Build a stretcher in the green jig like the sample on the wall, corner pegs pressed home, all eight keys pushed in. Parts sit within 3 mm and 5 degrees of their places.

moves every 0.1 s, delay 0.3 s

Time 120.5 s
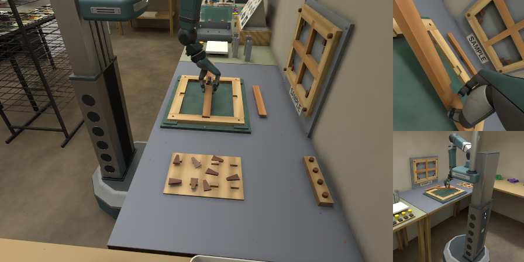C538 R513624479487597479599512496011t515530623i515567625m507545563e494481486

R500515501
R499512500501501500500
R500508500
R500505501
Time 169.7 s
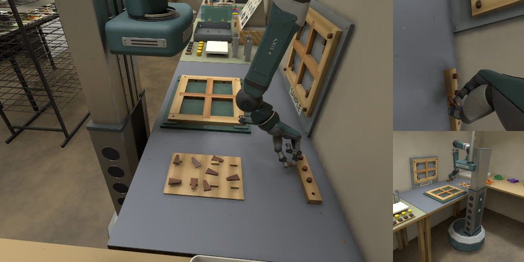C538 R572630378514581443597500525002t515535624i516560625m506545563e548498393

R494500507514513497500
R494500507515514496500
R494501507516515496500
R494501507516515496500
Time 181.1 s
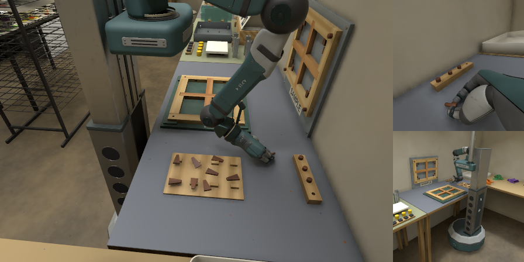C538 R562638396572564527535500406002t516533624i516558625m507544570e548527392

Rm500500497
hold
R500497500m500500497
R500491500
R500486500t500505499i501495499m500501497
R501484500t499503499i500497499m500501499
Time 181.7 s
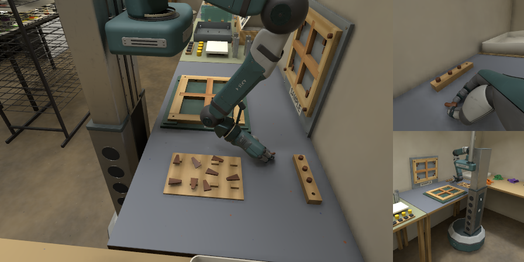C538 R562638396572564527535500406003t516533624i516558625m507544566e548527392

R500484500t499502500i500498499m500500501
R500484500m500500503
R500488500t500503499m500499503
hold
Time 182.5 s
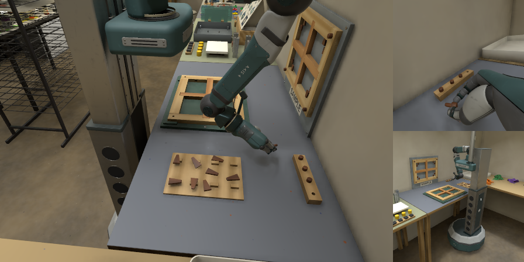C538 R562629396572565527535500406003t515533624i516559625m507544567e549518392

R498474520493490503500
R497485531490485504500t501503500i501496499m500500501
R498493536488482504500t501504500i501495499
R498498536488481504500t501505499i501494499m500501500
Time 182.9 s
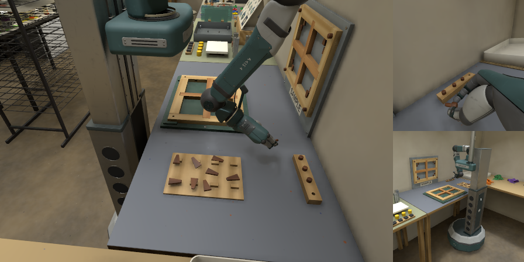C538 R562621398569567528539498408003t515533624i516559625m507544567e550510395

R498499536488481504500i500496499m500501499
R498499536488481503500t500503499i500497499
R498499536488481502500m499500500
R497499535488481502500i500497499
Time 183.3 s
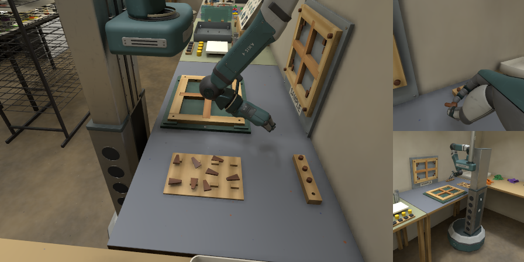C538 R561619413556577532562487423003t516533624i516559625m507544567e554507407

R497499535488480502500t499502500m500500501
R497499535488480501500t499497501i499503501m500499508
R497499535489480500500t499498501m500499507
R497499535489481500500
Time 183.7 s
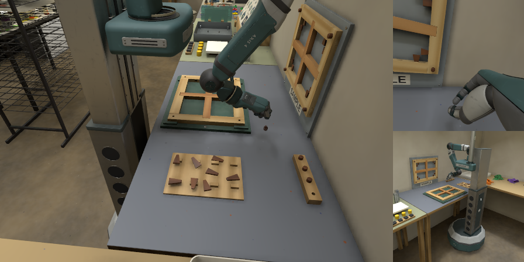C538 R559619427543585531582478447000t516536623i516556624m506544567e556505422

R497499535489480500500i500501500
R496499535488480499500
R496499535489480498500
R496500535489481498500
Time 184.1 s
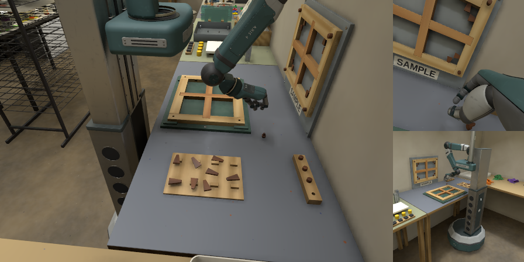C538 R558619442534590527593472477002t515534624i516559625m506543574e555502436

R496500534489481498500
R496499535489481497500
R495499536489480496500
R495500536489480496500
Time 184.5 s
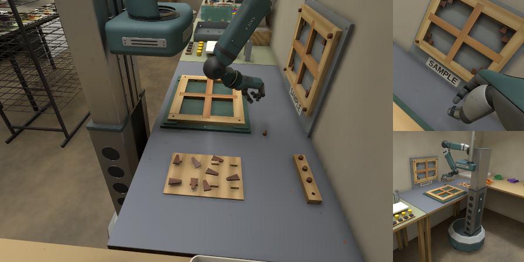C538 R557619456529594520594469510002t515534624i516559625m506543574e552499451

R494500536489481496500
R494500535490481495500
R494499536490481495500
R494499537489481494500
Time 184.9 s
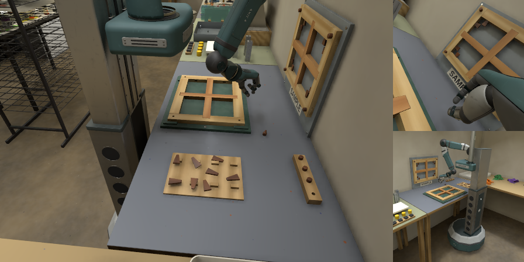C538 R556619470529595512585469542002t515534624i516559625m506543574e546495464

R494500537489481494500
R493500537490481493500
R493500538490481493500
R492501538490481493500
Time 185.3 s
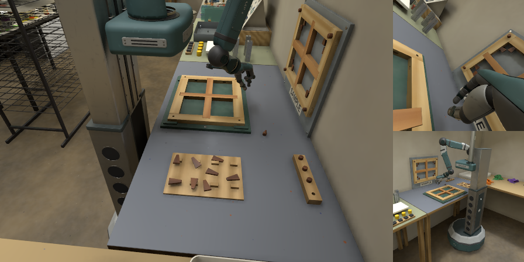C538 R554619485534594505567472569002t515534624i516559625m506543574e539491474

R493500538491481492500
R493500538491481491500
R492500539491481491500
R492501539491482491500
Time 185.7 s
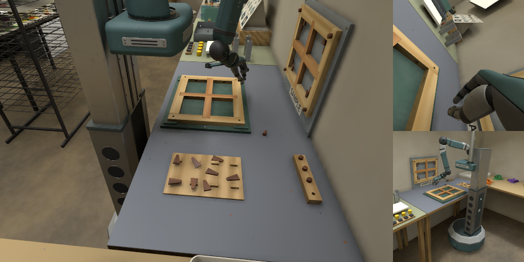C538 R553619499541591502545478586002t515534624i516559625m506543574e533489481

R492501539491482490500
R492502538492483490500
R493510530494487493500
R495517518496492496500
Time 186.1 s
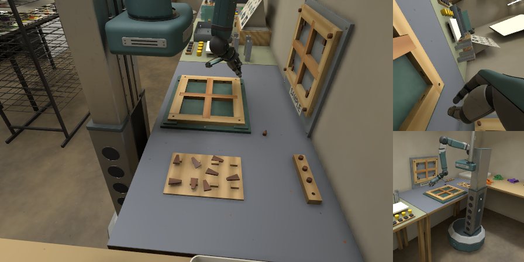C538 R551619517554584502514488598002t515534624i516559625m506543574e523488490

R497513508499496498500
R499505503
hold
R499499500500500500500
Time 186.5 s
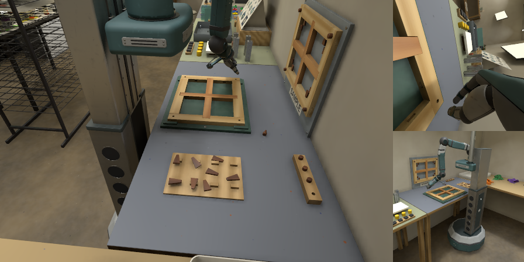C538 R550623528561579505496496600002t515534624i516559625m506543574e520493494

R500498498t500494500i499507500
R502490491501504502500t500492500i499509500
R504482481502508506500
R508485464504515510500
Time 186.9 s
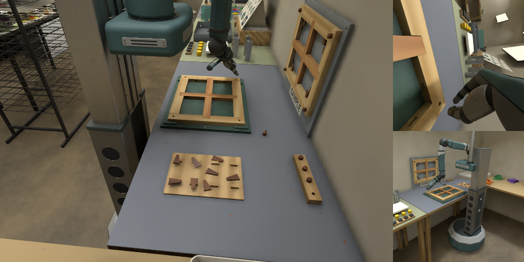C538 R549624528561579506496496600002t515534624i516559625m506543574e520492494

R512494449506522513500t500498500
R515498442507526514500
R515499441507527514500
R514499442508528513500
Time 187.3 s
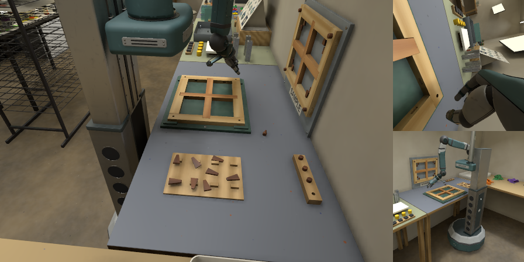C538 R551619517553585500513492599014t515527624i515567625m506543574e525486488

R514499443508528512500
R515499444508529512500
R514500444509529511500
R513500444509529509500
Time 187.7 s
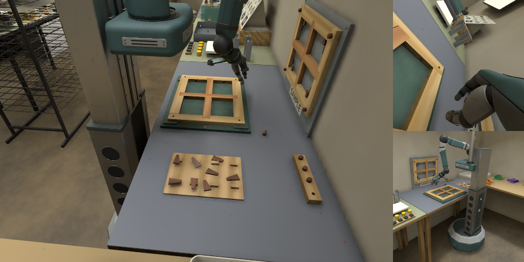C538 R555618492534594494552487584014t515526624i515567625m506543574e536484475

R512500445509529508500
R512500446509529508500
R512500446509529508500
R511500447509529506500
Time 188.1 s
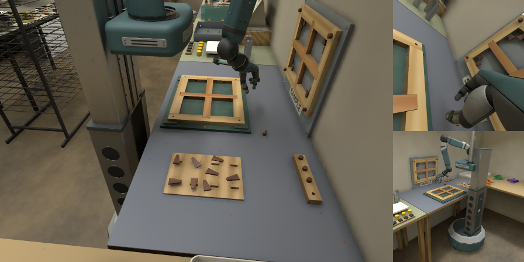C538 R558618470517599497584487553014t515526624i515567625m506543574e545483458

R510500447510529505500
R510501447510530505500
R509504448510529505500
R508518453509525504500
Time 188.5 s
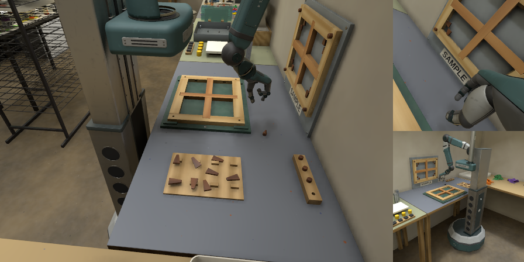C538 R562618448507599507599492511014t515526624i515567625m506543574e550483439

R506532462507520502500
R504534476504512501500
R501528489501505500500
R500516496
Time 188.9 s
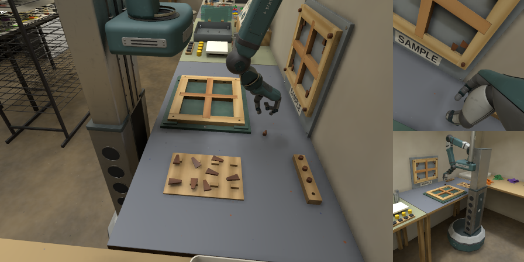C538 R564622431506598518597499474014t515526624i515567625m506543574e552485425

hold
hold
hold
R499505498502503500500
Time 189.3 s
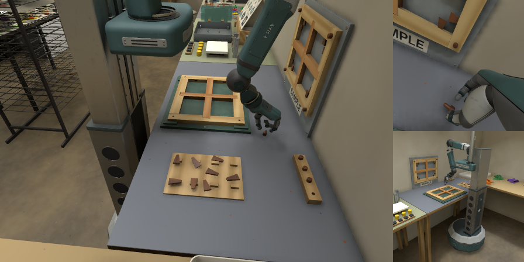C538 R565633425508597521593500463014t515526624i515567625m506543574e555497419

R499510497504506499500
R499512498503505499500
R500509499
R500505499
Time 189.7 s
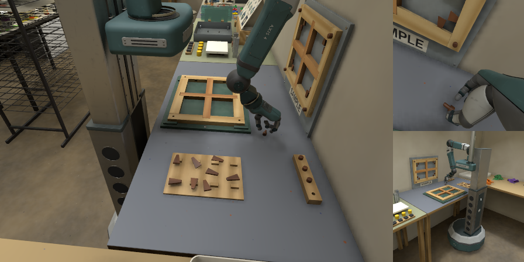C538 R565635424509597522592501460014t515526624i515567625m506543574e555500418

hold
R500501500
hold
Rt500506500i500496500
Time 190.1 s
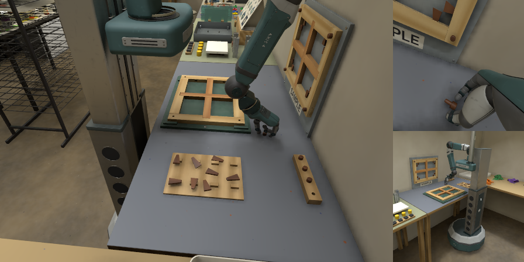C538 R565638424510597524591501458015t515526624i515567625m506543574e556502418

hold
Ri500496500
Rt499506500i500495500
hold
Rt499503499i500499500
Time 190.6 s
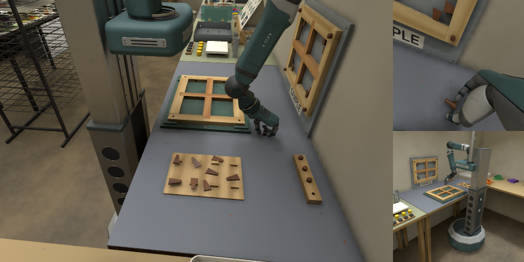C538 R565638424510597524591501458010t516529625i515564625m506543574e556502418

Rt500508498i501495499m500500499
Rt500510497i501492498m500500497
hold
Rm500500497
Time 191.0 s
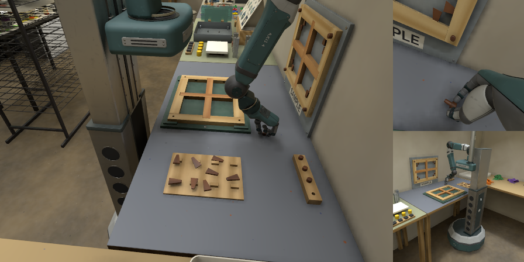C538 R565638424510597524591501458005t516532625i515561625m506543574e556502418

Rt500507498i501494498m500500497
Rm500500497
Rm500500497
Rm500500497
Rm500500497
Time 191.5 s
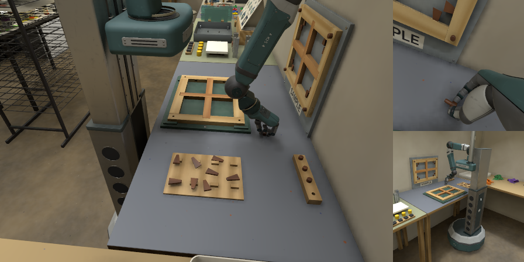C538 R565638424510597524591501458002t516534624i516559625m506543569e556503418

hold
R500501500501501499500m500500497
R500500499504506496500
R499499499508511493500
R497498499511513491500t501506498i501495498m500501499
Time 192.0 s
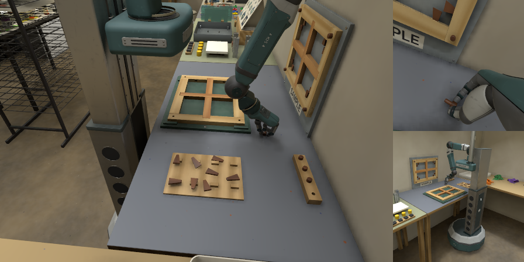C538 R565638424511596524590501457002t515534624i516559625m506544565e556503418

R497498498512514490500t500503499i500497499m500501501
R497500498513514490500m500500502
R497502499513513490500m500500503
R497503499513512490500m500500503
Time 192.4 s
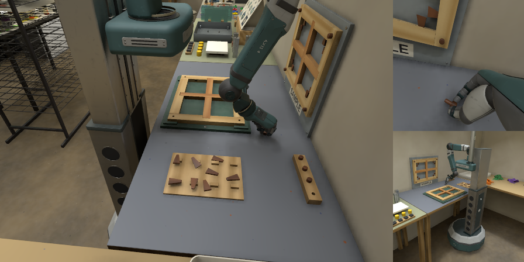C538 R565637424525591533583497444002t515535624i516560625m506544563e556507417

R498503498513512490500
R498503498511510492500
R498503499508507494500
R499502500505504497500
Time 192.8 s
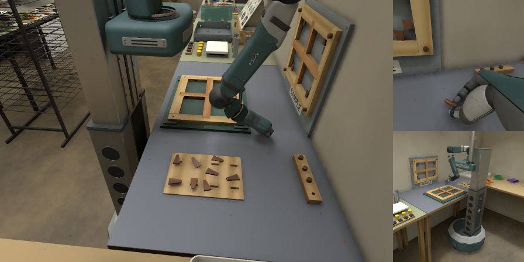C538 R564637424548577543568498427003t515534624i516560625m507544567e555519416

R500501500502501499500
hold
hold
hold
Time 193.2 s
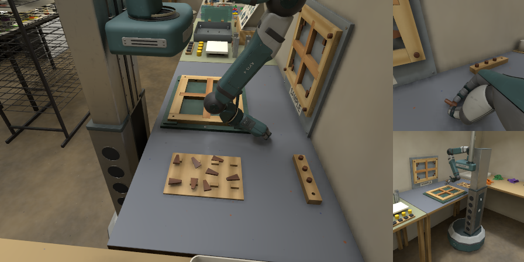C538 R564638424555570545563501423003t515534624i516560625m507544567e555524416

hold
Rt500502500i500498500
Rt499500500i500499500
Rt500498500i500502500
Rt500496500i500504500
Rt501493500i500507500m500500502
Rt500494500m500499503
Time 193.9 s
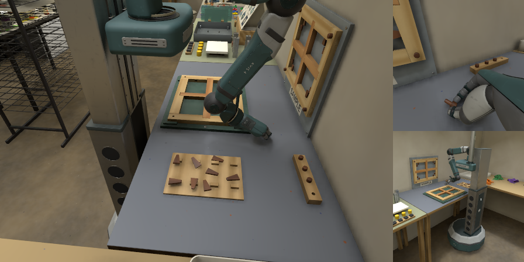C538 R564638424555570545563501423004t515533624i515561625m507544567e555524416

Rm500499505
Rm500499504
Rt500499500m500500502
Rm500500502
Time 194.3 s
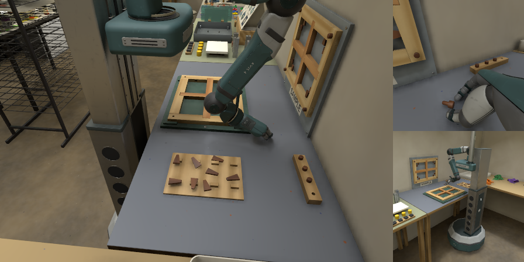C538 R564638424555570545563501423013t515527624i516567625m507543570e555524416

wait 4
R501501500
R503501501500499500500
R505501502
R505501502499499500500
R503501501
